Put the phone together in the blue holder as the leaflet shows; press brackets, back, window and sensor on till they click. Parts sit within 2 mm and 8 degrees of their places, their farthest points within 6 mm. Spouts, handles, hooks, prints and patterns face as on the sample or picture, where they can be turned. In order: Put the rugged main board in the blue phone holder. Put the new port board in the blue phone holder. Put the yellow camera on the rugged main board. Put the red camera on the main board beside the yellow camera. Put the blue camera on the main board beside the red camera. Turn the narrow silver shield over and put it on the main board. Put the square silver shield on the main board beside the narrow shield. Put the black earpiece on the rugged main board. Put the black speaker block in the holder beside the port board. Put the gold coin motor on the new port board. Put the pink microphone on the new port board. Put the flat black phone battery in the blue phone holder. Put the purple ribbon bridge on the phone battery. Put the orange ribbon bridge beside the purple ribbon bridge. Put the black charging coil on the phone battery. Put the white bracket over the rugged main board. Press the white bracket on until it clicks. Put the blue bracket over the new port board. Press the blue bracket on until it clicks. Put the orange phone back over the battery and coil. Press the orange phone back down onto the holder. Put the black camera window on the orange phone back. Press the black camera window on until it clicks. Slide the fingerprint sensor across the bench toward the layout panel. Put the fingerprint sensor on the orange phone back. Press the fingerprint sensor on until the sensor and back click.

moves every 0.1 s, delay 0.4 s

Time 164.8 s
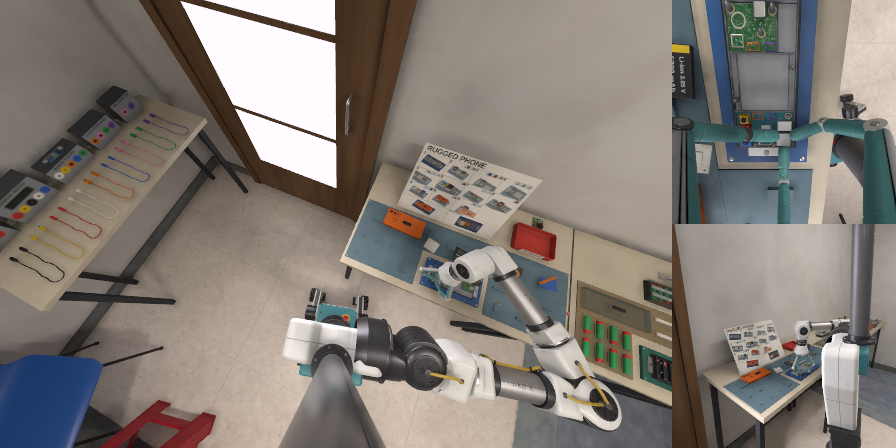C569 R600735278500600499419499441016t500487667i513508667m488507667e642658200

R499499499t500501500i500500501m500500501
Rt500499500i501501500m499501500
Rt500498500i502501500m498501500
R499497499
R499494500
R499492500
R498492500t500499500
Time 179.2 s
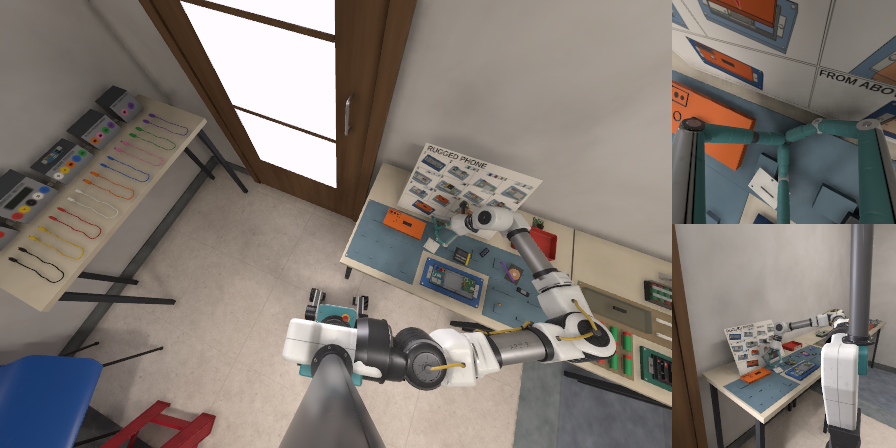C569 R611738333472594520576534445004t500495667i509504668m490505668e644650232

R500496499
R501493498
R502489497
R502485495500502500500
R501481492499505499500
R498476486498514498500
R494473477496524498500
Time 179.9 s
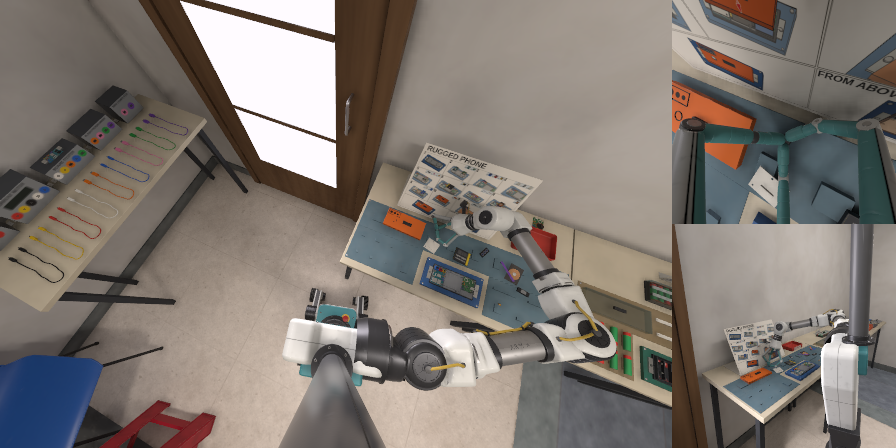C569 R611737333472594520576534445004t500495667i509504668m490505668e644650232

R489477464495534497500
R487485452495540497500
R485493445497543497500
R484497442498545498500
R483498442500546498500
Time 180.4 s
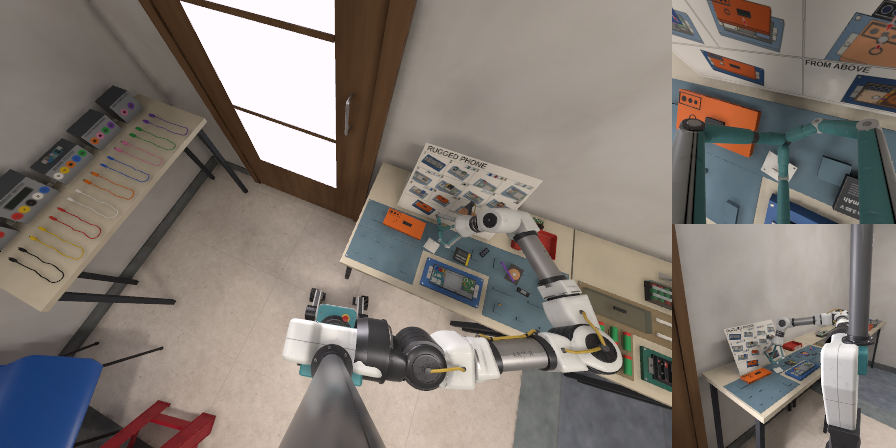C569 R611729328477595522566532432004t500495667i509504668m490505668e644649226

R483498441500546499500e489518451
R483499442502545499500e488519450
R484499444504543500500e485520450
R486501452505538500500e485518457
R489502462504531500500e487515468
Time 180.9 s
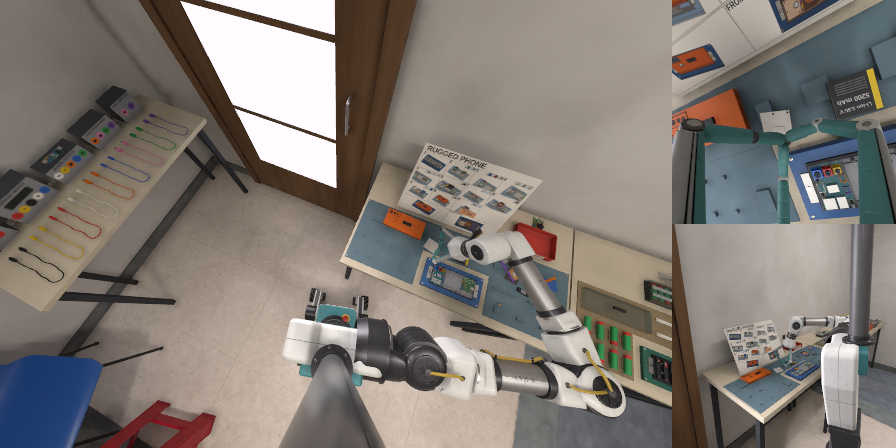C569 R606727307496596528516528405004t500495667i509504668m490505668e643655207

R493507477503521500500
R497510490501511500500
R499509497
hold
hold
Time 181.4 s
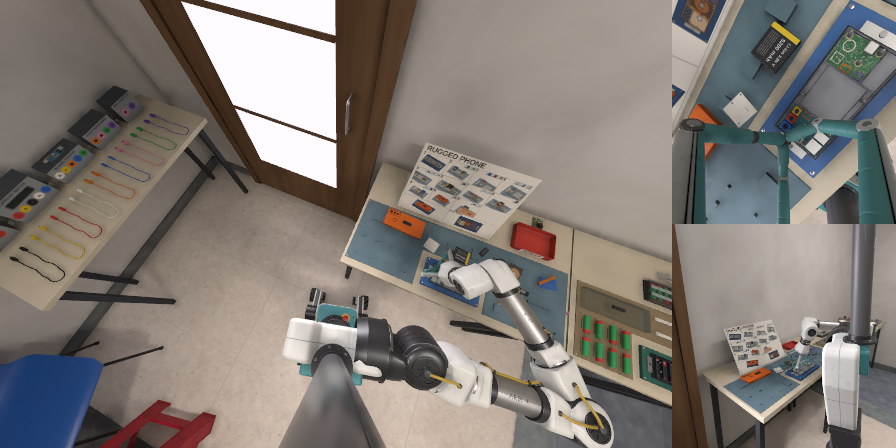C569 R603728289512594531466533412004t500495667i509504668m490505668e638662190

hold
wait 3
R499503499
R499507498
R499508498
R498507499
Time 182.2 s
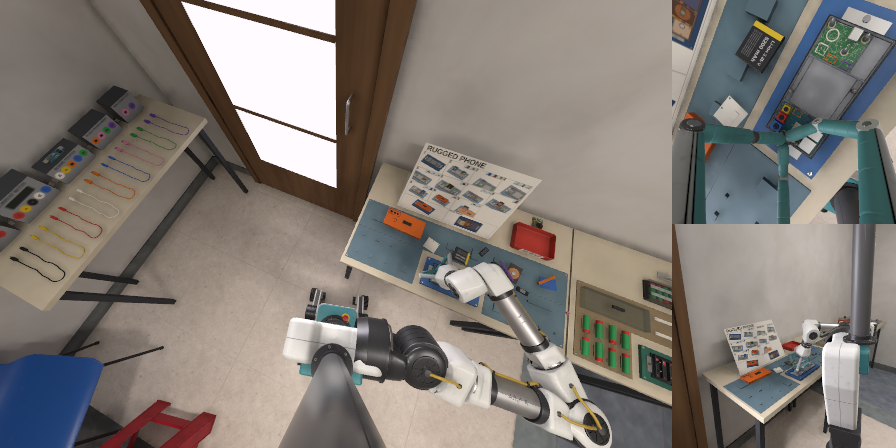C569 R603731287514594530461533414004t500495667i509504668m490505668e638663189

hold
hold
hold
R499500500
hold
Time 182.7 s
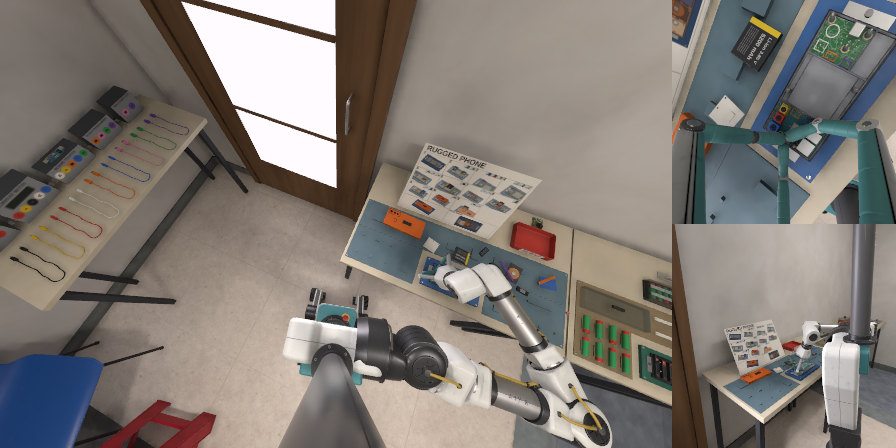C569 R603734287514594530461533414004t500495667i509504668m490505668e638663189

hold
hold
Rt500497500i499502500m502500498
R499499500t500494501i501503501m500501499
Rt500494501i502504501m499501499
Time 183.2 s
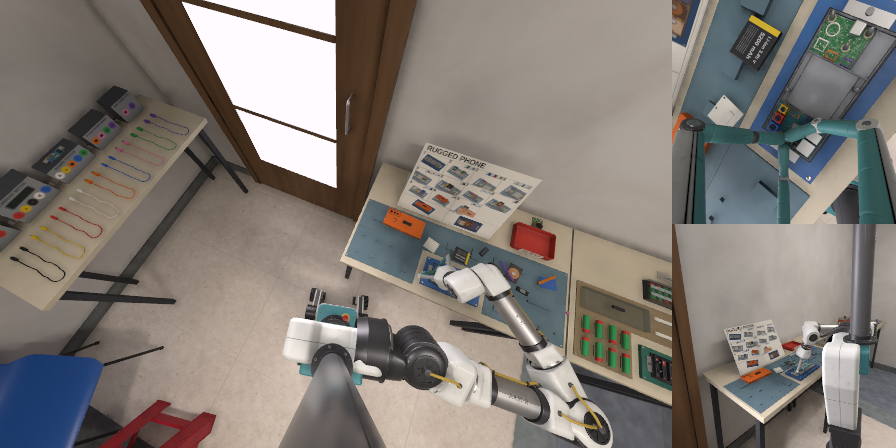C569 R603734287514594530461533414004t500495667i509502667m490505668e638663189

hold
Rt500498500i503504502
hold
Ri503504502
R499498499i502503502
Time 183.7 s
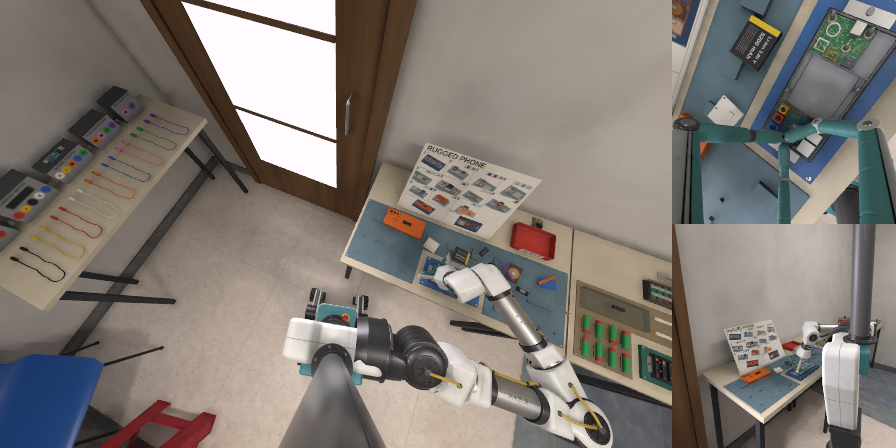C569 R603734287514594530461533414008t500490667i509503666m490506667e638663189

R499496499
R499494499i502502502
R498493500i502501502
R498493500i500499500
Ri499498499
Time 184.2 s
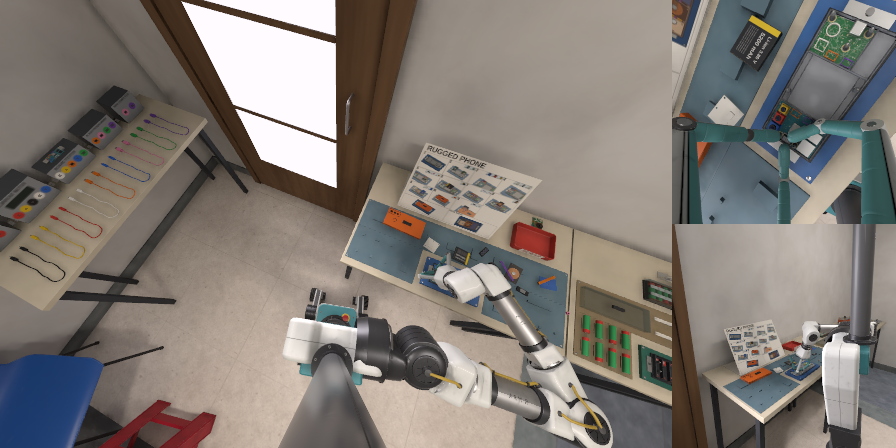C569 R603734287514594530461533414012t500488667i510507667m490506667e638663189

Ri498498499
hold
hold
hold
R499499499498500500500t500505500i495497499m504498500
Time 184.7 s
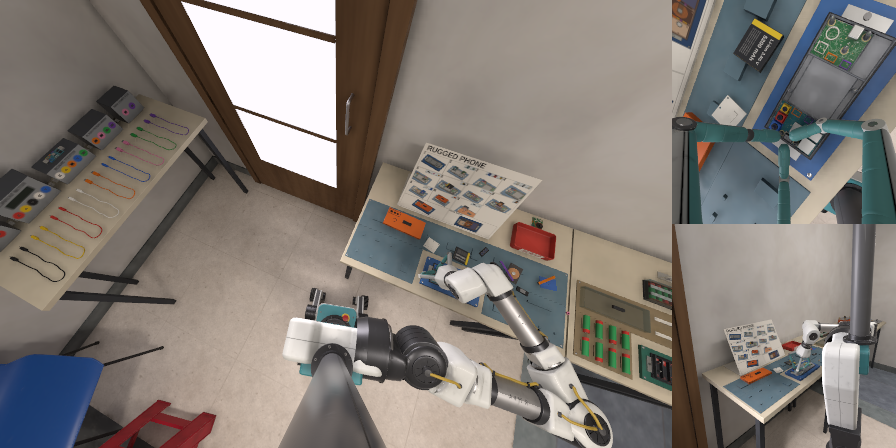C569 R603732287514594531461533414013t500488667i512507668m490506667e638663189

R499499499496500501500
R499498499492500503500t500505500i496497500m504498500
R499498499489500505500t500505500i496498500m504497500
R498498499485500507500t500505500i496498500m504497500
R498498499483500508500t500501499i499499499m501499499
R498498499483500507500t500503497i496497497m504498497
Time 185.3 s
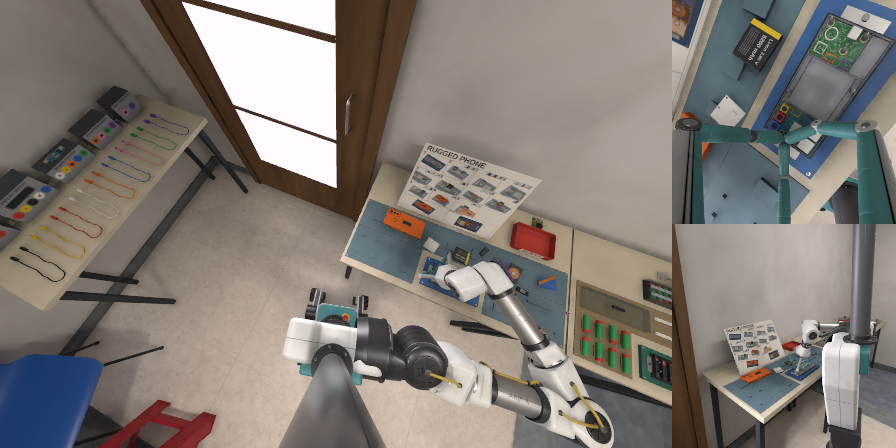C569 R603732287513595528461531413002t500492667i506504667m493504667e638662190

R498498499485500506500
R498498499489500505500
R498499499493500503500
R499502499496500502500t500503499
R499506499
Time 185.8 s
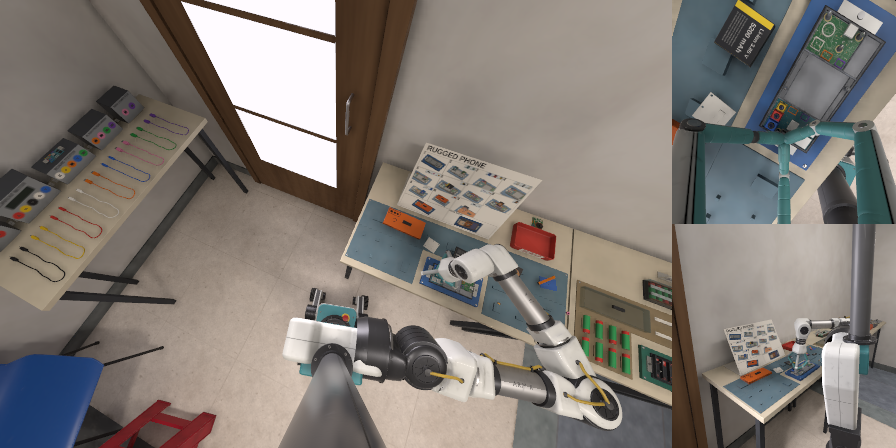C569 R602732285504600508459509409000t500495667i505503668m494503667e642657201

R499509499
R499511499
R499511499
R499510500
R499509499t500505498i492496496m507495496
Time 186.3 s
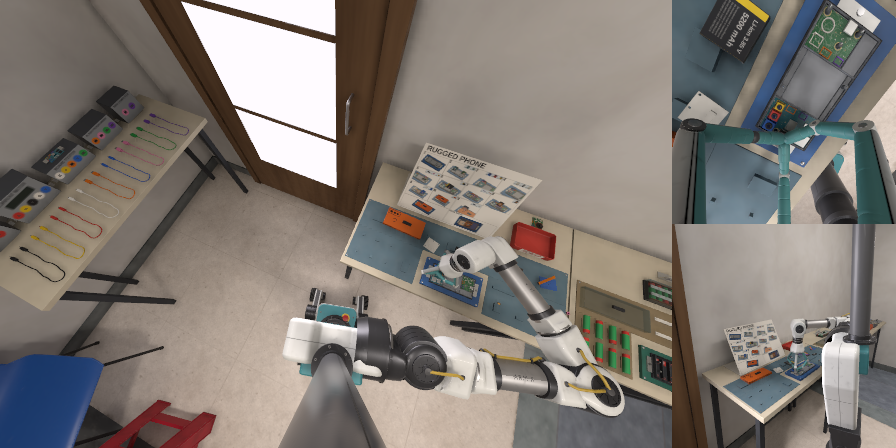C569 R601733284500600499459499409000t500495668i505503668m495503667e643655207

R499509499t500507497i489494495m510493495
Rm510493495
R499508499
hold
hold
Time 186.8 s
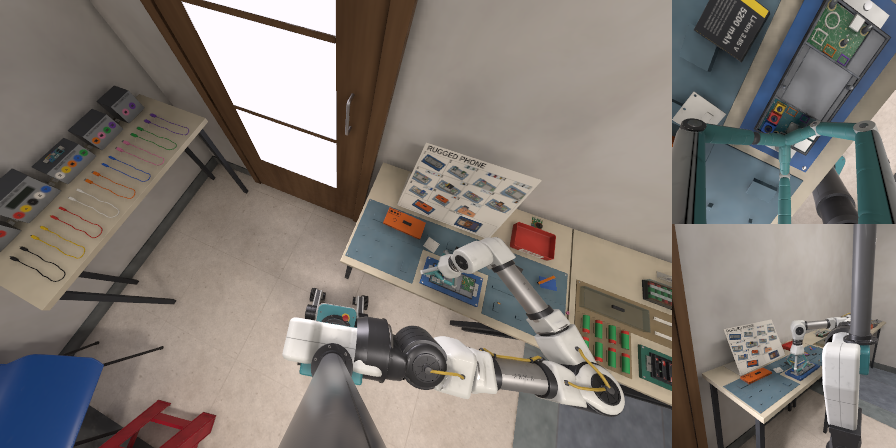C569 R602735285500600500459500409000t500497665i505503666m495504666e644655208

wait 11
R499500499
R500492499500499500500t500502499i494496498m506495497
R504481498500496500500t500493501i503501500m496501500
R511472497500492500500t500485502i512506501m489506501e497507484
R531474492500483500500t500485502i513507501m488507501e494512471
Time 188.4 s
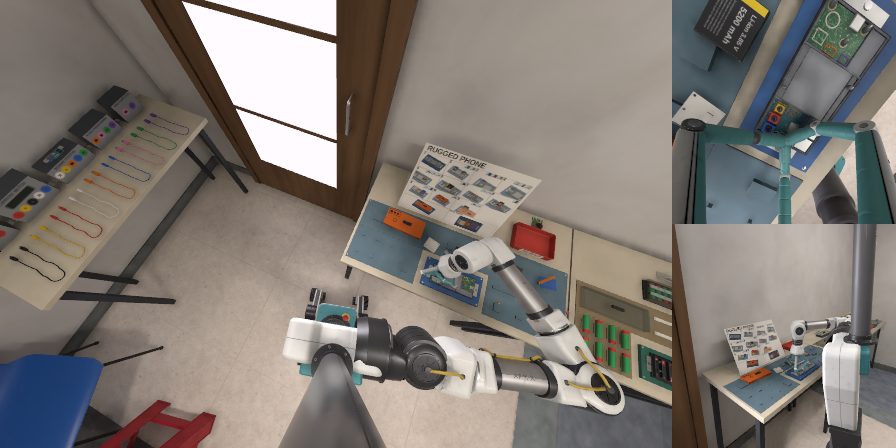C569 R602735285500600500459500409000t500497665i505503665m495504666e644655208

R551484488500474500500t500491501e490516461
R568493485500468500500e487518458
R576497483500465500500e487515461
R579499483500463500500e488513468
R580499482500462499500e490508476
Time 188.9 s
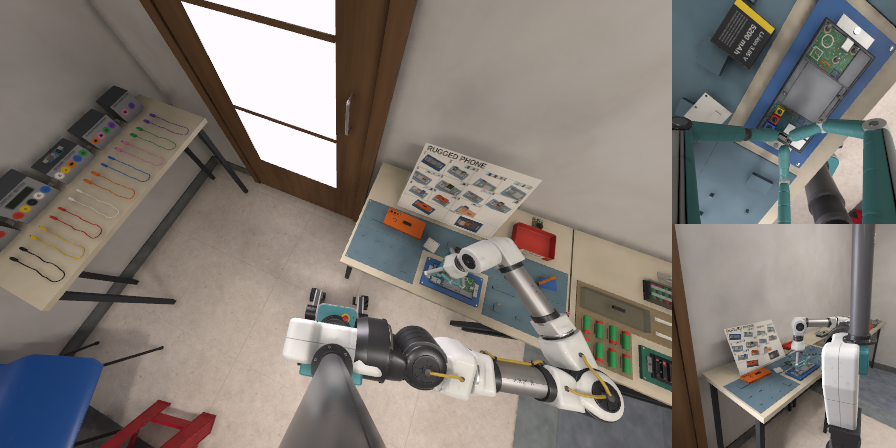C569 R605729284500600500466500406021t500482667i515508667m486509667e643656203

R581499482500462499500e492507481
R581499482500462499500e495504488
R581499482500462499500e498501495
R580499483500462499500e501498502
R579499483500463498500e503496506
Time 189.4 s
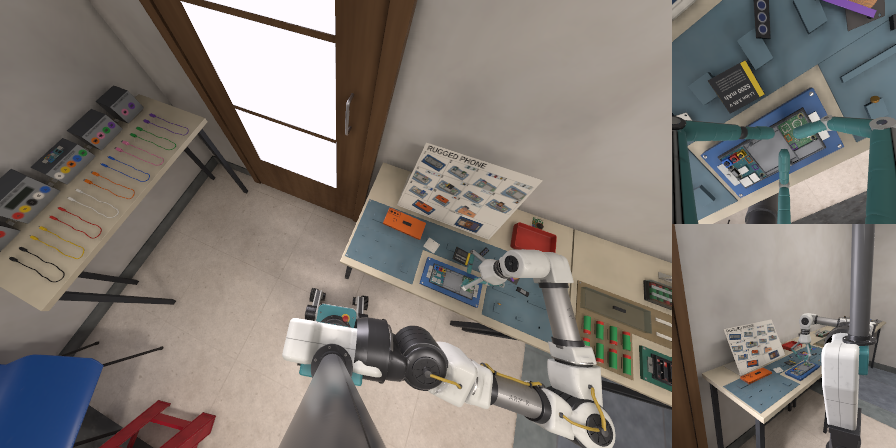C569 R634727277499600499513499401028t500479667i518510667m483510668e638662189

R575499484501464498500e505495511
R563503486501469499500
R547508489500475499500
R528513493500484499500
R513515496
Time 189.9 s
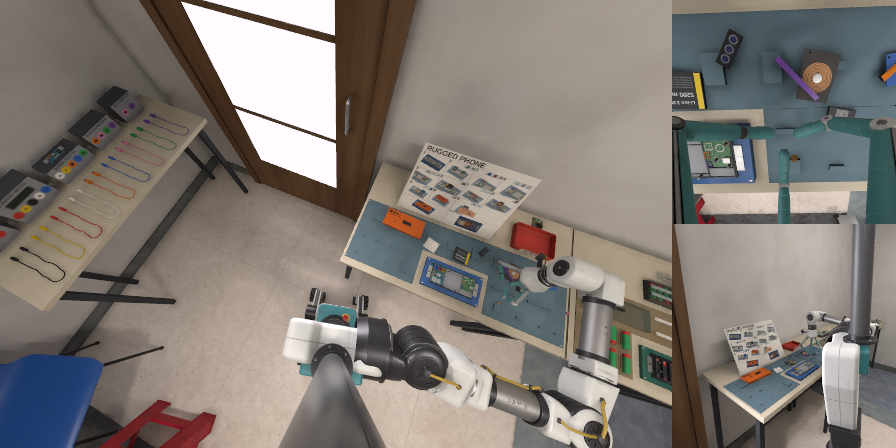C569 R667728271499600499560500420028t500479667i518510667m483510668e637663187

R504511498
hold
hold
hold
hold
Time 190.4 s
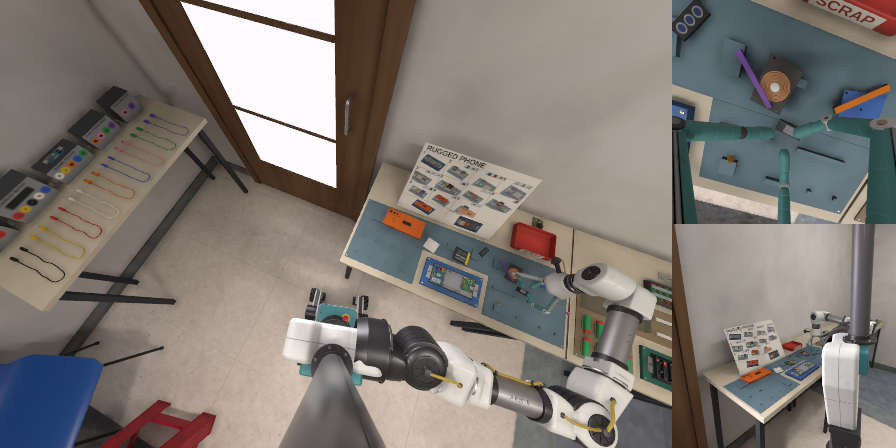C569 R686731267499600500582500443028t500479667i518510667m483510668e638660191

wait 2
R498502499
R498506499
R498510499
R498512499
R498512499501499500500
R498510499
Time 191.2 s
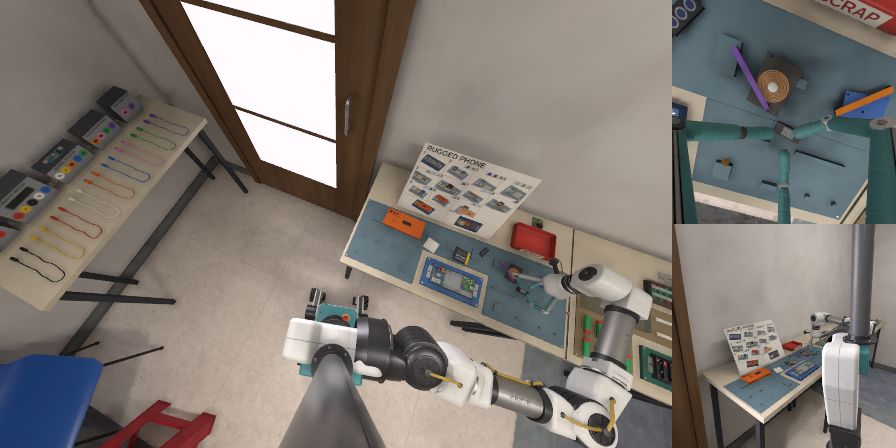C569 R686733267500600500583500443028t500479667i518510667m483510668e638660190

R498507499
hold
R499500500
hold
hold
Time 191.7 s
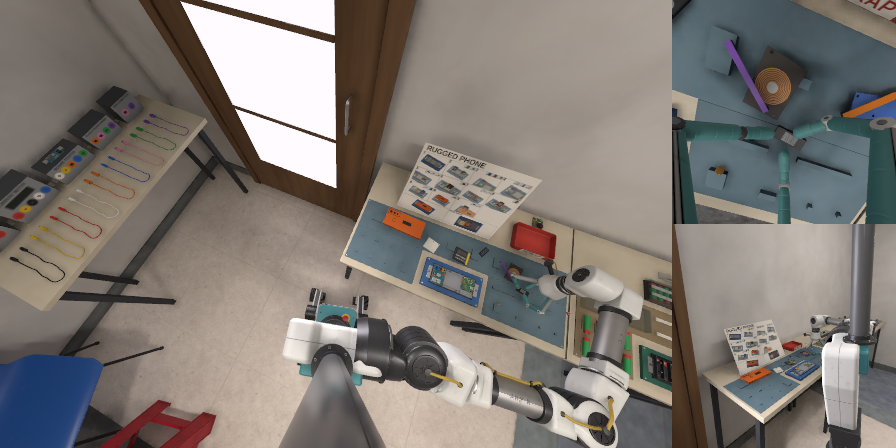C569 R686738267500600500583500444028t500479667i518510667m483510668e638660190

hold
Rt500503500i498499500m502498500
Rt500505500i496498500m504497500
Rt500505500i496498500m504497500
Rt500505500i496498500m505498500
Rt500505500i499500500m501500500
Rt500501499m502499498
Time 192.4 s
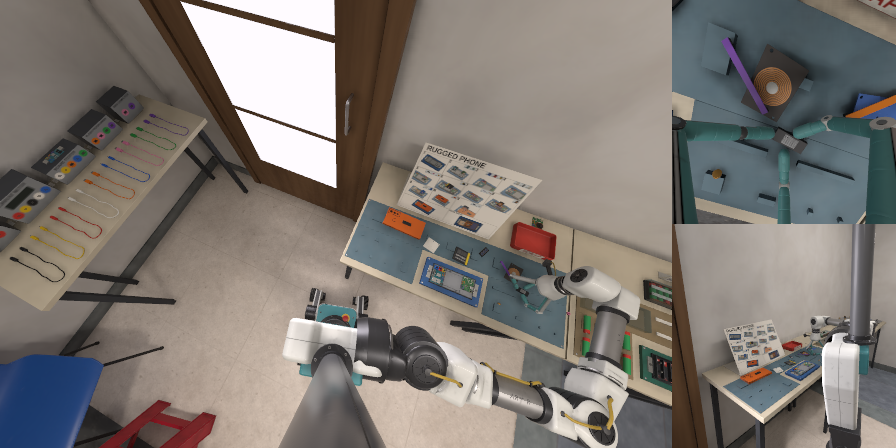C569 R686739267500600500583500444027t500480667i518510667m483510668e638660190

Rt500501498i497498498m504498497
Rt500500499
hold
hold
R498497499
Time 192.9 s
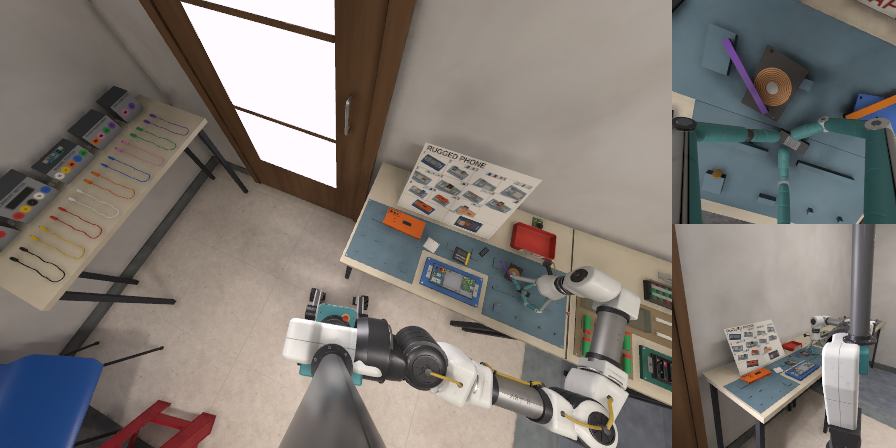C569 R686739267500600500583500444017t500488667i515508668m486507668e638660190

R498496499
R498493499
R499489499e501501503
R498485499e501502503
R495481499e500503501
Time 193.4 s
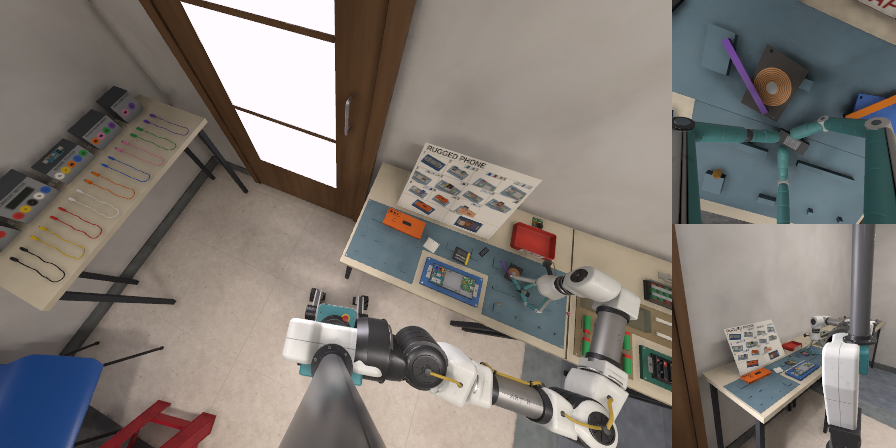C569 R686739267500600500583500444016t500488666i515507667m487506667e638660190

R485475499500499499500
R473471498499497499500
R455476498499496500500
R440485497499495500500e491508481
R430493496500494500500
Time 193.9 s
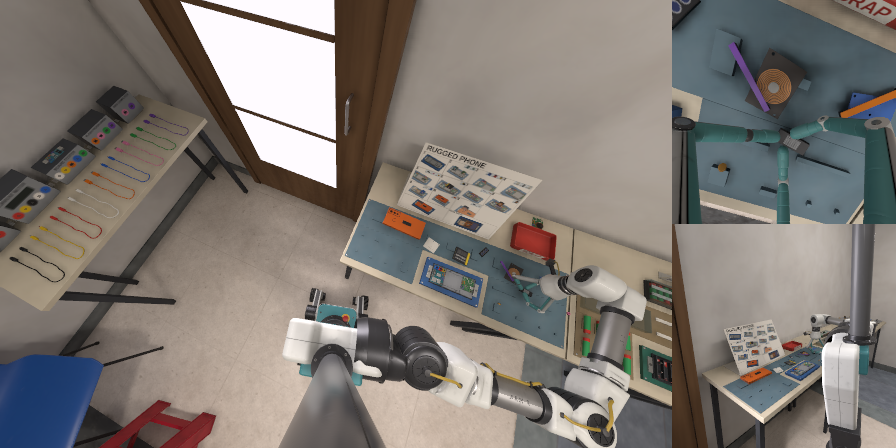C569 R685735267500600501583500444016t500488666i515507667m487506667e638661190

R425497496500494500500
R424499496500494501500e490506482
R424499496500494501500e491507485
R425500496500495501500e493506490
R429500496500495501500e494506492
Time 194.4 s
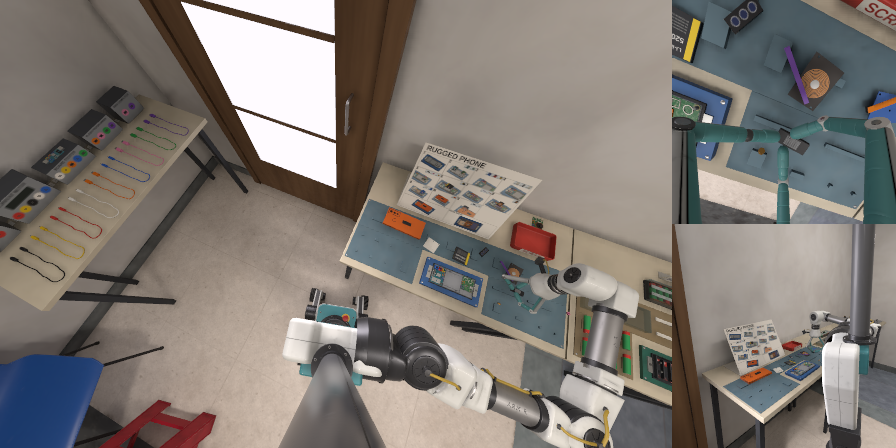C569 R668728266501600500586499449016t500488666i515507667m487506667e634663183

R440502497500496501500
R453504498500496501500
R470509498
R484511499
R493508499
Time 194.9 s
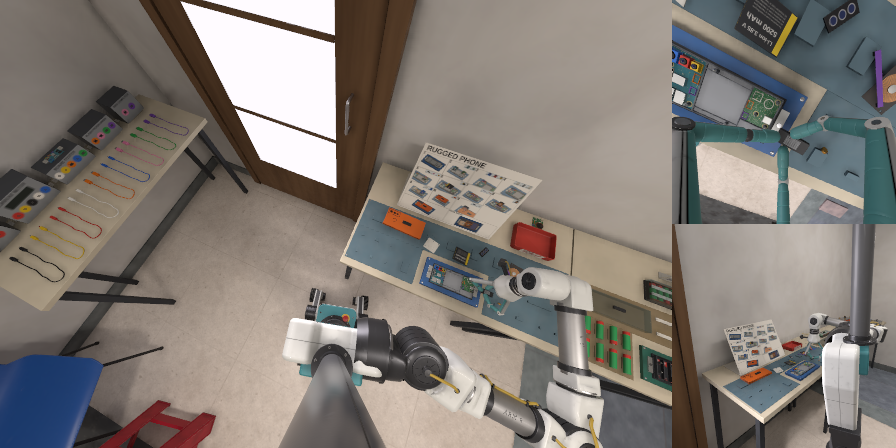C569 R639728265502600500590498456016t500488666i515507667m487506667e631665177

R497504499500500501500
hold
hold
hold
hold
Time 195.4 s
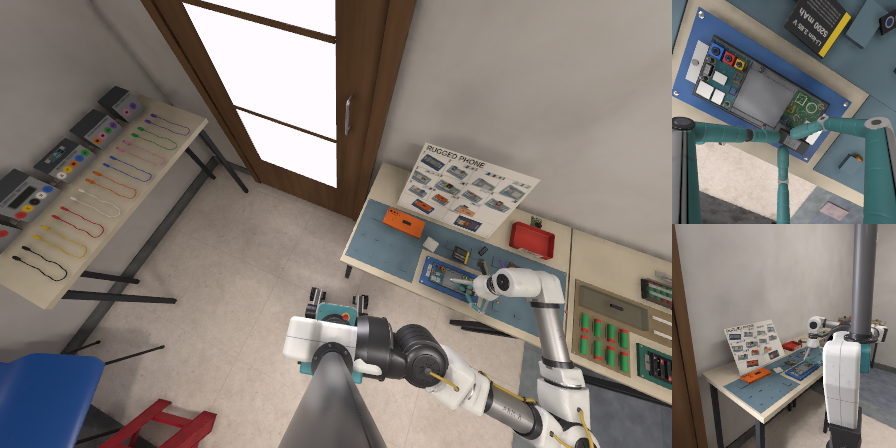C569 R627733266501600500591499459016t500488666i515507667m487506667e631667178

hold
R499500499502500500500
R498501500503499501500
R498503500504499501500
R497504500504499501500
R498505500
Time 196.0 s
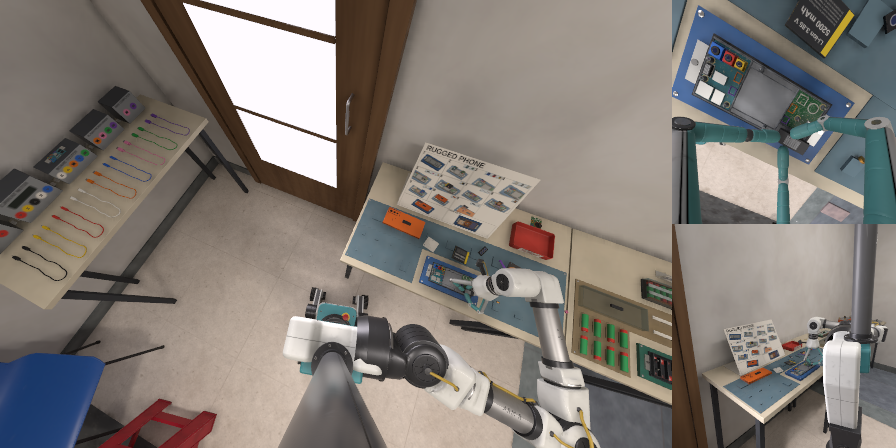C569 R627733266500600500591500459016t500488666i515507667m487506667e631667178

R498505499
R499504499
R499504500
hold
hold
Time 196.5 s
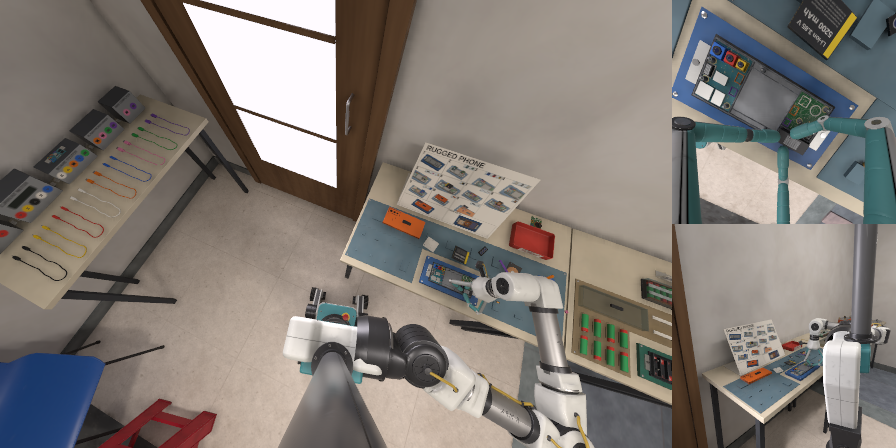C569 R627735267499600504591502460016t500488666i515507667m487506667e629668175

hold
R499499499m503500499
R499498499t500498501i497500499m502500500
Rt500496501i499501499m499502500
Rt500494501i501502500m497503501
R499495499
R499492500
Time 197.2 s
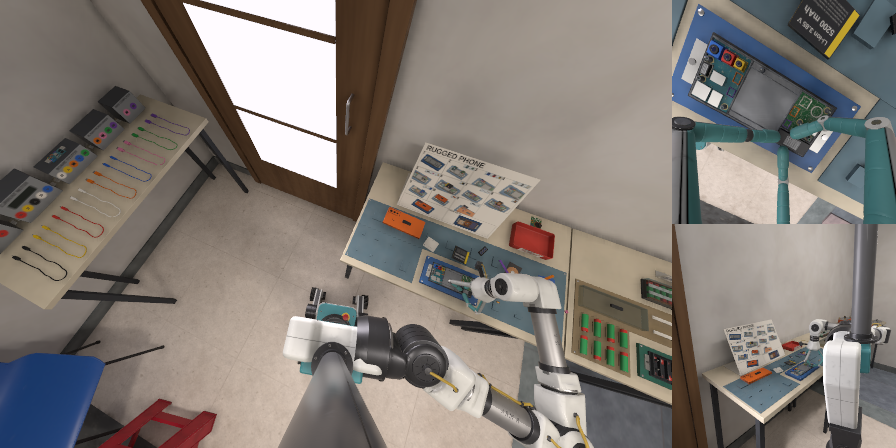C569 R627736267499600505591503460016t500488666i515507667m487506667e629668175

R499490500
R499490500
hold
hold
hold
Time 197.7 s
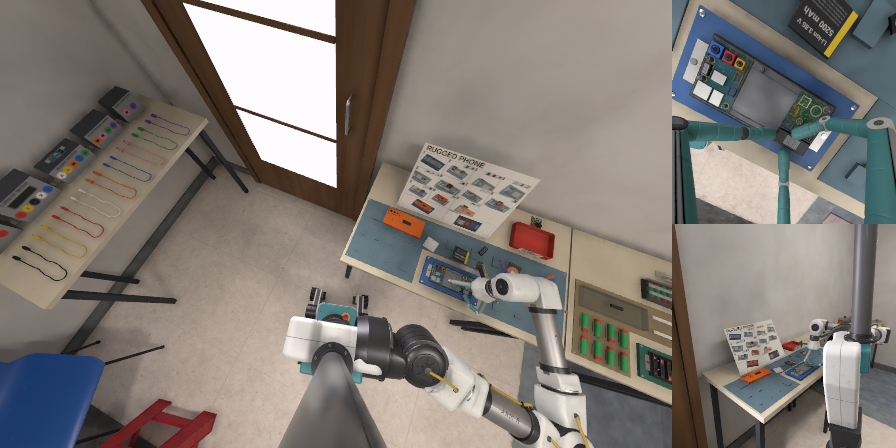C569 R627735267499600504591503460024t500482667i516509667m484509668e629668175

hold
hold
R499491499t500501499i498499499m502499499e499503498
R502485497500499500500t500504498i495497497m506497497e498504497
R513483493500494499500t500501500i498499499m502499499e496504496
R528486488499487499500t500499501i501501501m498501501e494503490
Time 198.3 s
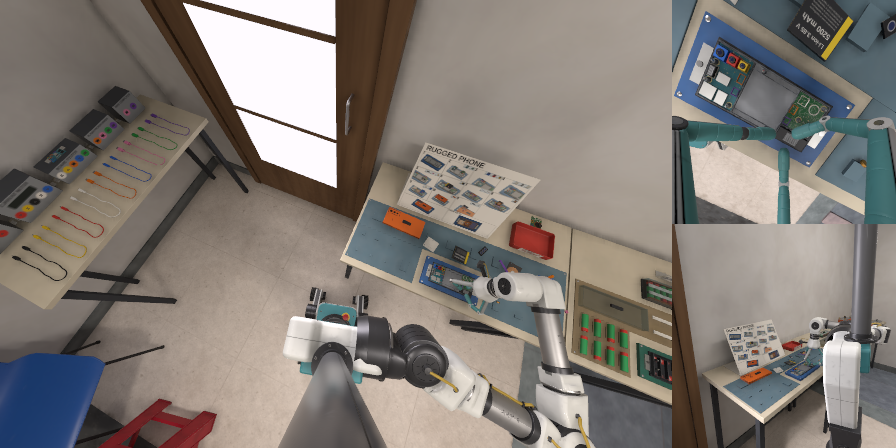C569 R627733267499600504591503460024t500481667i516509667m484509668e630667175

R547492481498480499500m497502502e493501488
R560496476498475499500e493499489
R566499473498472498500e494498491
R565500474498472498500e497496495
R552506478498476498500e499496498
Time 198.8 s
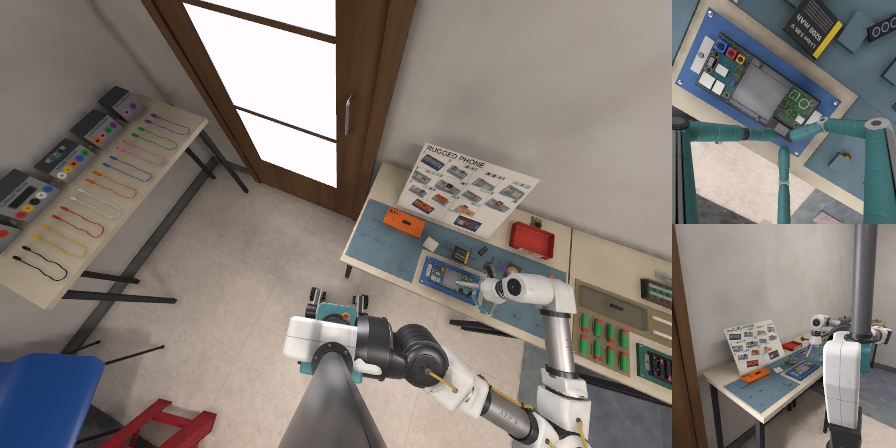C569 R632729265499600504594502467020t500483667i514508667m486508667e629669174

R537513484498481498500
R521517491
R510516495499494499500
R503511498
hold
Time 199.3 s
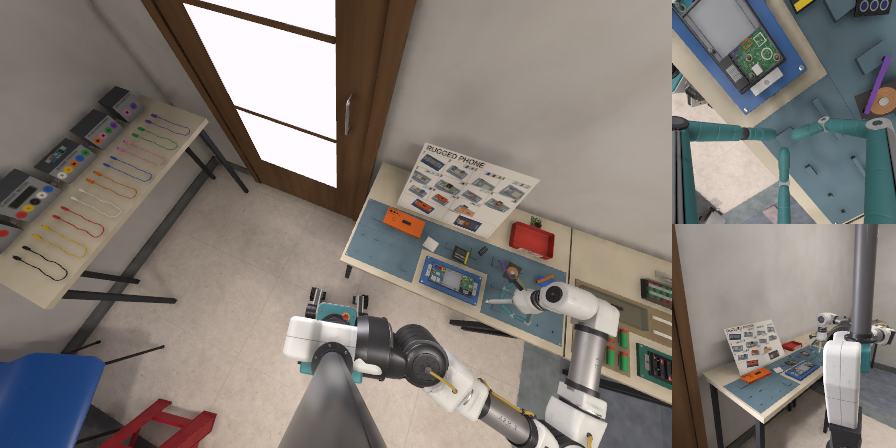C569 R656730255499600501600501502022t500482667i515508667m485509668e627668171

hold
hold
hold
hold
hold
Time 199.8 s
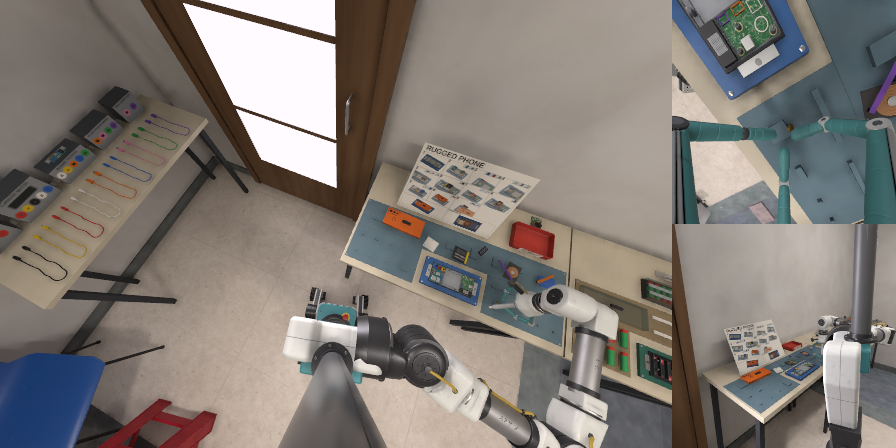C569 R660735253500600500600500510022t500482667i515508667m485509668e626667170

R498502500
R498507500
R498510499
R499509498501499500500e498505499
R498506497
R497503495
R497500495
R497499495
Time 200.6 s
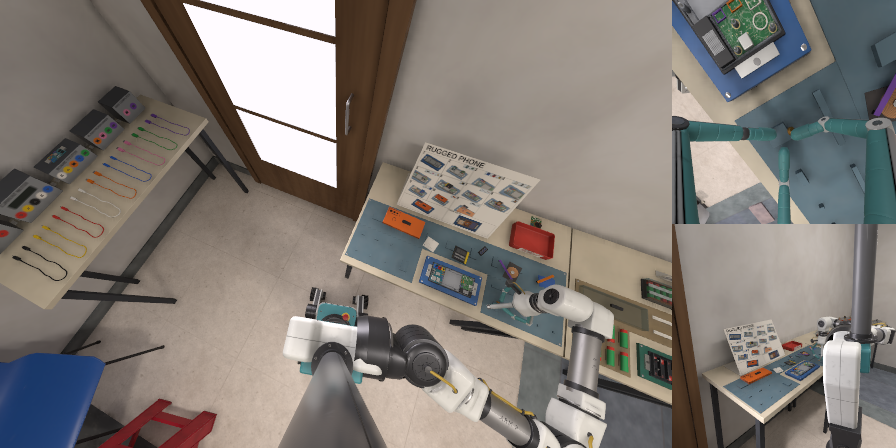C569 R660738253500600500600500510022t500482667i515508667m485509668e626667170

hold
R498498497
hold
hold
hold
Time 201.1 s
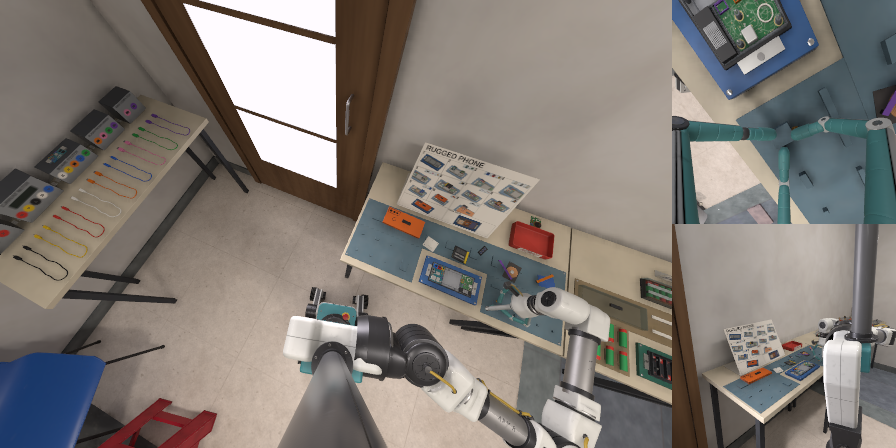C569 R660740252500600501599500511022t500482667i515508667m485509668e625668169

R499495500
R499491501
R501489506
R503489511
R505491513e510498514
R505493512e509499513
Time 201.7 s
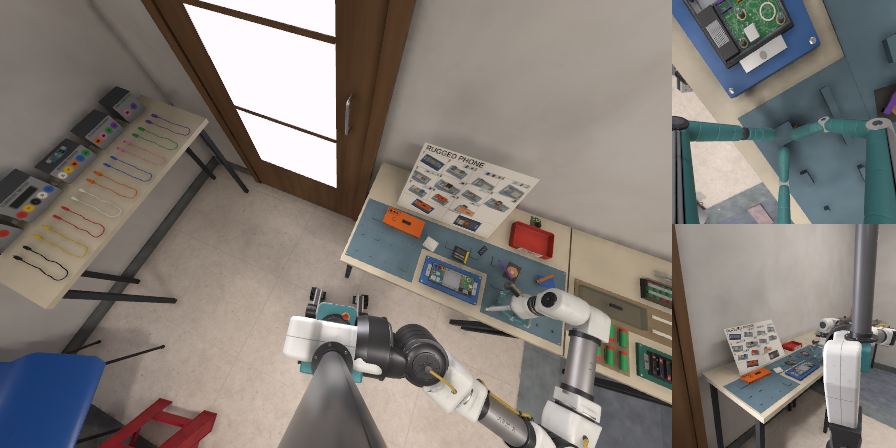C569 R659739252500600501599500511022t500482667i515508667m485509668e624668169

R503495508e506500509
Re504499506
hold
hold
hold
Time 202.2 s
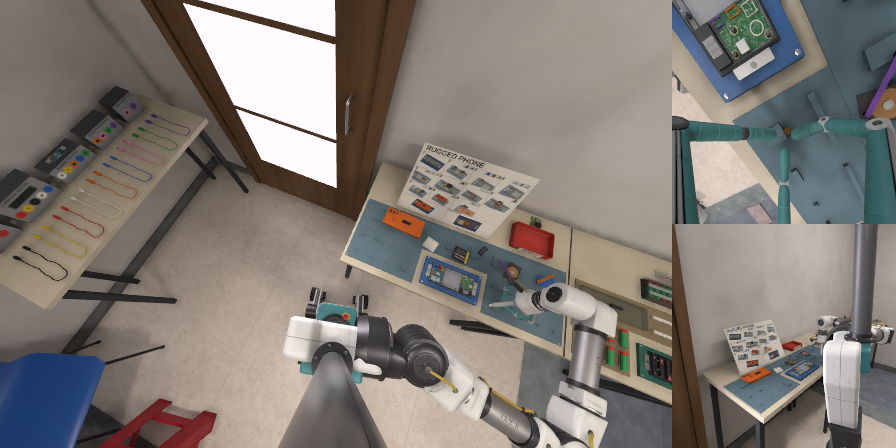C569 R661735255500600501599500511022t500482667i515508667m485509668e627667172

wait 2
R499499500498504500500t500501501
R499499500495508500500t500505497i494496497m507496496
R499500501491516501500t500502500i499499501m502499500
R500500502487524502500t500504498i496498498m504497498e518490530
R500500503483530502500t500511494i488493493m512493493
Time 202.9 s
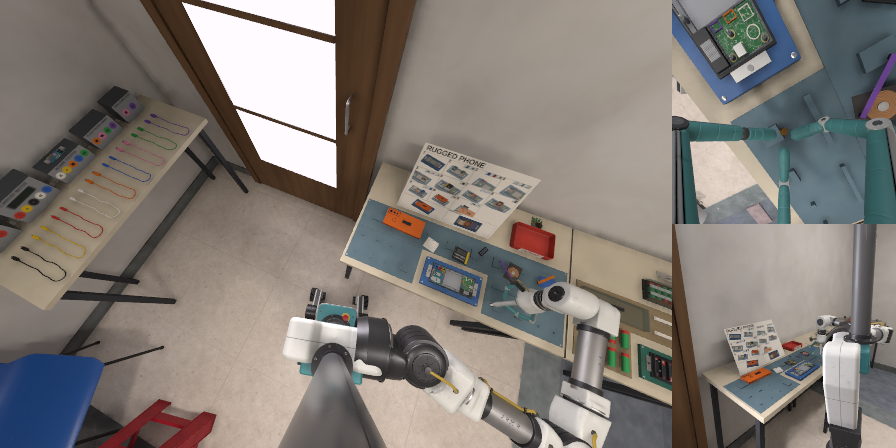C569 R661734256500600501599500511022t500482667i515508667m485509668e628666172

R501500503481534502500t500501500i498499500m501499500
R500501503479535500500t500496504i505503504m495503504
R500501502478535498500
R500501503477534496500i503502502
R500501503477533495500
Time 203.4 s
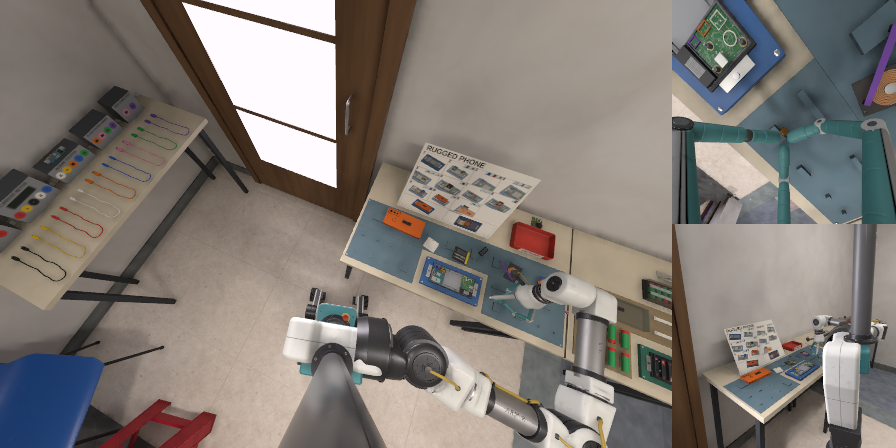C569 R661735255497599488599502487004t500491663i507504663m493504663e633662180

R501501502479531494500
R500501502481527495500
R500500500486520496500
R500500500490514497500
hold
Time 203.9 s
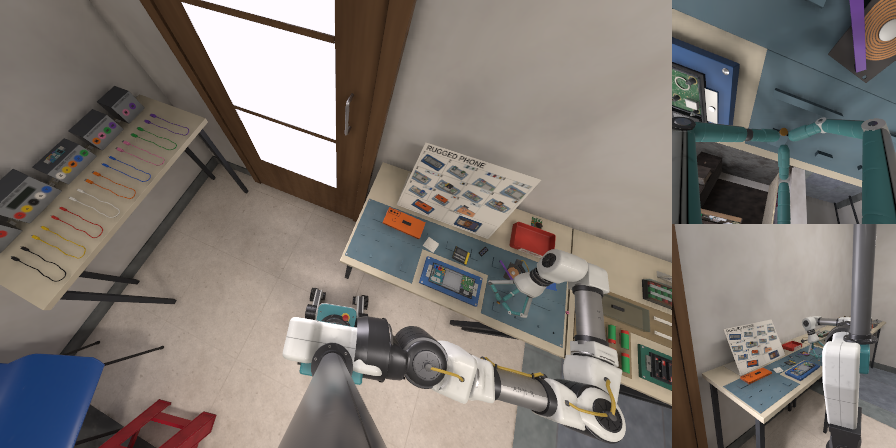C569 R661735255486592463582489444014t500487667i512507667m488507667e641656198

hold
hold
hold
hold
hold
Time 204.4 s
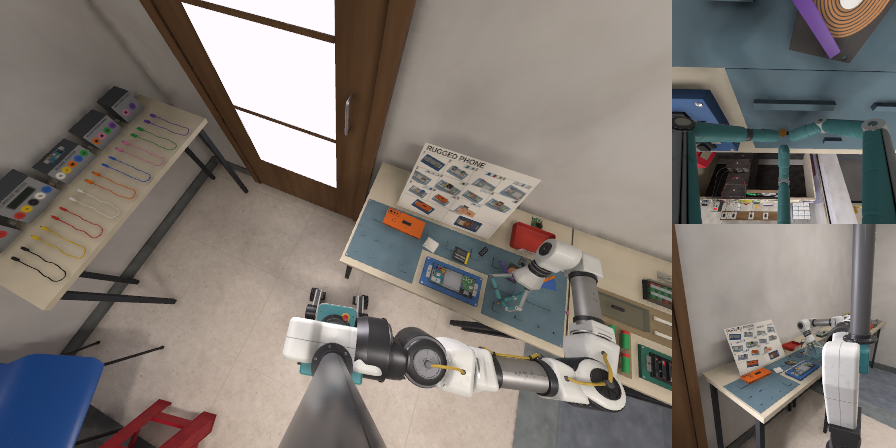C569 R661735254478584450563473427014t500487667i512507668m488507667e643654209

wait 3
R497501498
R496504496499501500500
R496507494499501501500
R496507494
R497505496
hold
hold
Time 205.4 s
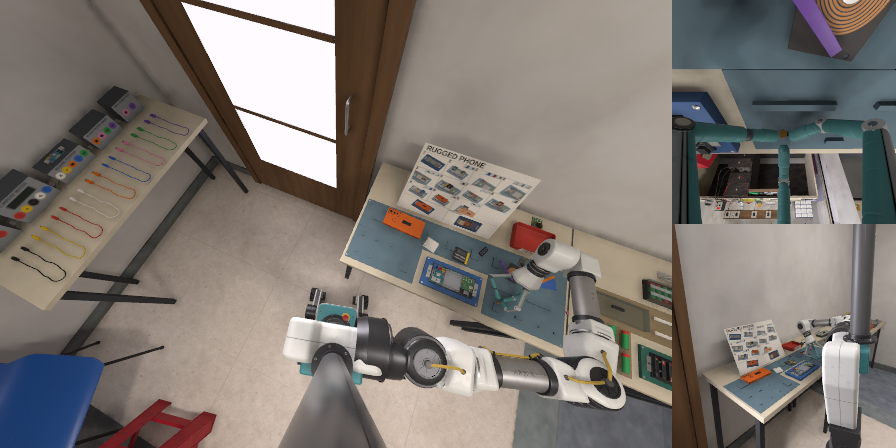C569 R661736254478584450562472427014t500487667i512507668m488507667e643654209

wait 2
Rt500505500i496497500m504498500
hold
Rt500505500i496497500m504498500
Rt500505500i495498500m504498500
Rt500501500i499500500m500499500
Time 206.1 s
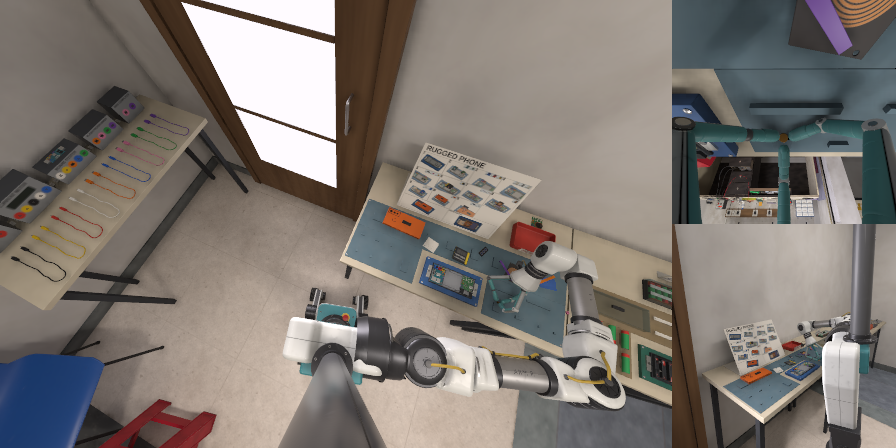C569 R660738253477583449562472426014t500487667i512507668m488507667e643654209

Rt500501498i499499499m502498498
Ri500500499
Rt500502499i498499499m503499499
hold
hold
